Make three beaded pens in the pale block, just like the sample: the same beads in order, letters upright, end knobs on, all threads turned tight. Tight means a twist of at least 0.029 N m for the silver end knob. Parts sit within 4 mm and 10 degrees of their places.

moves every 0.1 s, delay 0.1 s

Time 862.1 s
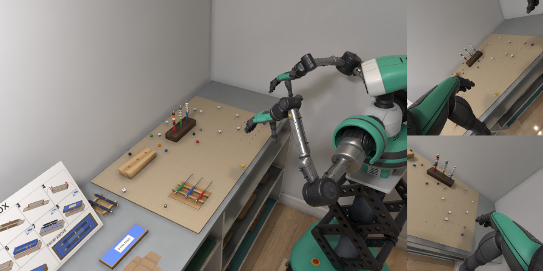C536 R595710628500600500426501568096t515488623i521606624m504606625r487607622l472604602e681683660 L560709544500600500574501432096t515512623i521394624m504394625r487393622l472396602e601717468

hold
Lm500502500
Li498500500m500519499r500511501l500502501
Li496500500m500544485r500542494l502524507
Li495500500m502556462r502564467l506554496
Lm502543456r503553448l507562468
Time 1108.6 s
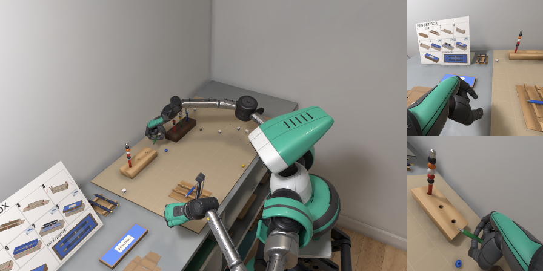C536 R443753590500599489402503521000t518535606i519555608m506543566r491541559l479540553e550715604 L475744466500588547600500500013t515472625i515433626m506456574r490460566l479461560e542733374

R522494456499505496500
R522496455499505497500
R522499455499505497500r500501499
R523499455499505497500
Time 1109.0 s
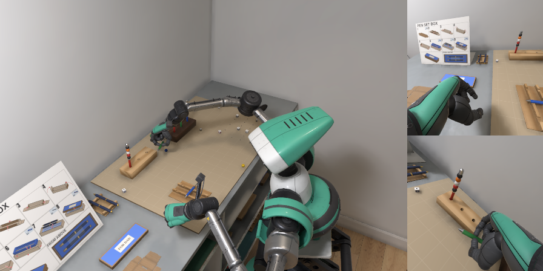C536 R452750571504599487405507529000t518535606i519555608m506544564r490541558l479541552e553708603 L475744466500588547600500500013t515472625i515433626m506456574r490460566l479461560e542733374

R523500454498505496500e499487491
R522500454498505496500e498486489
R522499454499505497500e495487487
R523499454499505497500e494487485
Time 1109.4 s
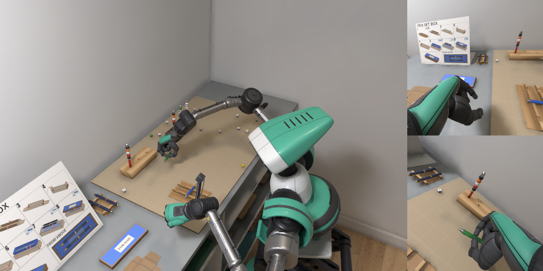C536 R462750551507599485408512536000t518535606i519555608m506544564r490542558l479541552e553703599 L475744466500588547600500500013t515472625i515433626m506456574r490460566l479461560e542733374

R523501455499505497500
R522506457499505496500
R520510460499505496500
R515517469498505497500
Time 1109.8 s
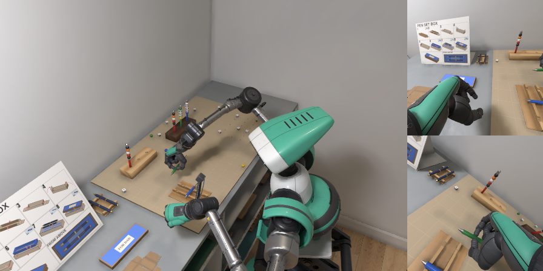C536 R472752532510598483412517544000t518535606i519555608m506544564r490542558l479541552e550698593 L476744466500588547600500500013t515472625i515433626m506456574r490460566l479461560e542733374

R510522479498504497500e491500489
R506522489499503498500
R502518496500502499500
R501510499500501499500
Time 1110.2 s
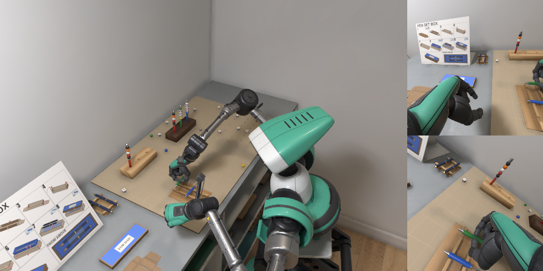C536 R476761524512597481415520549000t518535606i519555608m506544564r490542558l479541552e546697588 L476744466500588547600500500013t515472625i515433626m506456574r490460566l479461560e543733374

hold
hold
hold
hold
R500505501500502500500
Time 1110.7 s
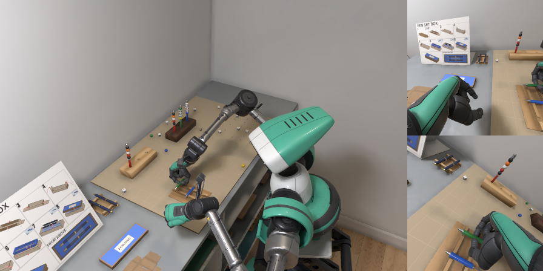C536 R476762524513597481415521549000t518535606i519555608m506544564r490542558l479541552e545698587 L476744466500588547600500500013t515472625i515433626m506456574r490460566l479461560e543733374

R500510502501503499500
R501511502501503499500
R501510501501502500500
R501508500
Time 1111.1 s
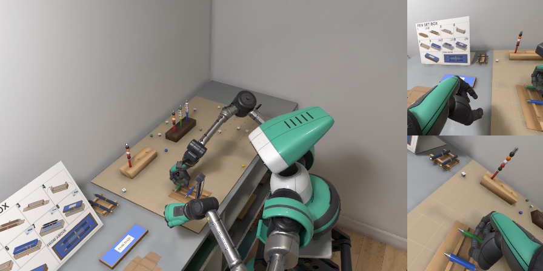C536 R476766524513597481417521552000t518535606i519555608m506544564r490542558l479541552e544699587 L475744466500588547600500500013t515472625i515433626m506456574r490460566l479461560e543733374

R500505500
hold
hold
hold
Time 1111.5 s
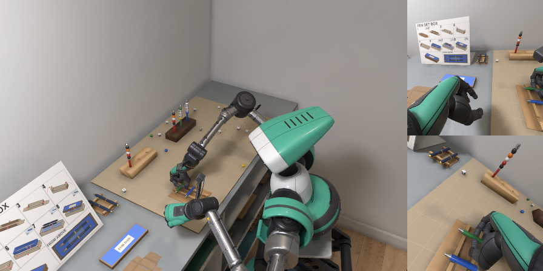C536 R476768524513597482417521553000t518535606i519555608m506544564r490542558l479541552e543700587 L476744466500588547600500500013t515472625i515433626m506456574r490460566l479461560e543733374

hold
hold
R500500501
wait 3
Rt500502500i500498499
Rt500501500i500499500
Rt500499500i500501500
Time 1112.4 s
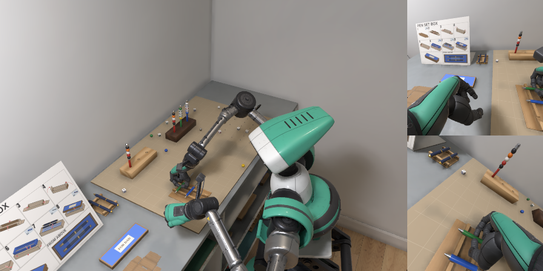C536 R476768524513598482418521553000t518535606i519555608m506544564r490542558l479541552e543700587 L476744466500588547600500500013t515472625i515433626m506456574r490460566l479461560e543733374

Rt500498500i500502500 L501500501499500500500
Rt500498499i500503499 L501500508496501501500
R500498500t500497500i499503500 L501501517492503503500
R500491500t500495500i499508500m500499504r500500502l500499502 L502503525488505503500
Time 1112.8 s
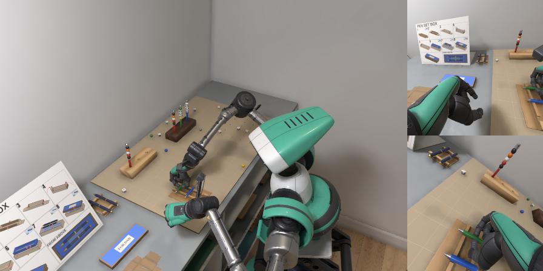C536 R476768524513598482418521553002t517533606i519556608m506544564r490542558l479541552e543700587 L476744466500589546600500500013t515472625i515433626m506456574r490460566l479461560e540733375

R500483501t500497500m500500506l500499504e505492499 L503504529486506504500e460491522
R501479507500502501500m500499507r500498506l500499503 L503503531485506504500e459488526
R503479515500504502500m500500506r500499505 L503503532484506504500e457487534
R504483529499507504500r500499505l500500502 L503504533484506504500e460487536
